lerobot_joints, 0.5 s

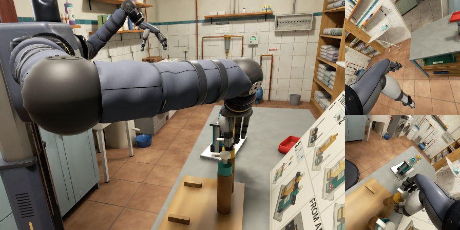R joints 82 73 -87 100 116 -61 -52, 490 -312 142, -1 0 -100, 34 94 0, 49, tips 15 15 125, 21 79 126, 4 78 126, -13 79 122, -28 81 109. L joints 1 84 37 115 86 -93 21, 418 446 346, 0 0 -100, -100 0 0, 96, tips 15 12 123, 21 -106 124, 4 -106 125, -13 -107 122, -28 -104 102. Torso joints 734. Base. Camera 250 -839 425, 18 93 -32, 98 -21 -5
{"right_j1.pos": 82.2, "right_j2.pos": 73.3, "right_j3.pos": -86.9, "right_j4.pos": 99.6, "right_j5.pos": 115.8, "right_j6.pos": -61.0, "right_j7.pos": -52.1, "right_grip.pos": 51, "right_thumb_x.pos": 15.4, "right_thumb_y.pos": 14.8, "right_thumb_z.pos": 124.6, "right_index_x.pos": 20.6, "right_index_y.pos": 79.0, "right_index_z.pos": 125.9, "right_middle_x.pos": 4.4, "right_middle_y.pos": 78.1, "right_middle_z.pos": 125.6, "right_ring_x.pos": -12.9, "right_ring_y.pos": 79.3, "right_ring_z.pos": 121.7, "right_little_x.pos": -27.7, "right_little_y.pos": 81.1, "right_little_z.pos": 109.5, "left_j1.pos": 1.0, "left_j2.pos": 83.8, "left_j3.pos": 37.4, "left_j4.pos": 115.0, "left_j5.pos": 86.0, "left_j6.pos": -93.2, "left_j7.pos": 21.1, "left_grip.pos": 100, "left_thumb_x.pos": 15.0, "left_thumb_y.pos": 12.0, "left_thumb_z.pos": 123.1, "left_index_x.pos": 21.1, "left_index_y.pos": -105.7, "left_index_z.pos": 124.2, "left_middle_x.pos": 4.0, "left_middle_y.pos": -106.2, "left_middle_z.pos": 125.3, "left_ring_x.pos": -12.6, "left_ring_y.pos": -106.9, "left_ring_z.pos": 121.5, "left_little_x.pos": -28.2, "left_little_y.pos": -104.4, "left_little_z.pos": 102.2, "t1.pos": 733.5, "forward.pos": 0.0, "left.pos": 0.0, "turn_left.pos": 0.0}

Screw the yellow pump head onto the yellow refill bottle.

{"right_j1.pos": 80.9, "right_j2.pos": 73.3, "right_j3.pos": -87.1, "right_j4.pos": 99.5, "right_j5.pos": 115.5, "right_j6.pos": -59.7, "right_j7.pos": -53.0, "right_grip.pos": 45, "right_thumb_x.pos": 15.4, "right_thumb_y.pos": 18.8, "right_thumb_z.pos": 124.6, "right_index_x.pos": 20.6, "right_index_y.pos": 74.0, "right_index_z.pos": 125.9, "right_middle_x.pos": 4.4, "right_middle_y.pos": 73.2, "right_middle_z.pos": 125.6, "right_ring_x.pos": -12.9, "right_ring_y.pos": 75.3, "right_ring_z.pos": 121.7, "right_little_x.pos": -27.7, "right_little_y.pos": 78.1, "right_little_z.pos": 109.5, "left_j1.pos": 1.0, "left_j2.pos": 83.8, "left_j3.pos": 37.4, "left_j4.pos": 115.0, "left_j5.pos": 86.0, "left_j6.pos": -93.2, "left_j7.pos": 21.1, "left_grip.pos": 100, "left_thumb_x.pos": 15.0, "left_thumb_y.pos": 12.0, "left_thumb_z.pos": 123.1, "left_index_x.pos": 21.1, "left_index_y.pos": -105.6, "left_index_z.pos": 124.2, "left_middle_x.pos": 4.0, "left_middle_y.pos": -106.2, "left_middle_z.pos": 125.3, "left_ring_x.pos": -12.6, "left_ring_y.pos": -106.9, "left_ring_z.pos": 121.5, "left_little_x.pos": -28.2, "left_little_y.pos": -104.4, "left_little_z.pos": 102.2, "t1.pos": 733.5, "forward.pos": 0.0, "left.pos": 0.0, "turn_left.pos": 0.0}
